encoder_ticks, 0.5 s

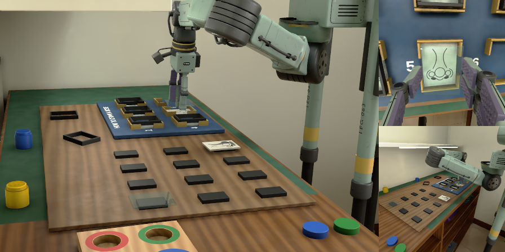R joints -42 109 77 137 69 75 -96, 496 -200 862, 0 -17 -99, -1 -99 17, 55. Torso joints 580. Base. Camera 899 1250 1209, -28 -92 -27, -96 28 2
1568,3289,2921,3604,2828,2906,960,55,580,0,0,2048

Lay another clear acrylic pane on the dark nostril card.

1569,3280,2946,3608,2848,2893,960,50,580,0,0,2048
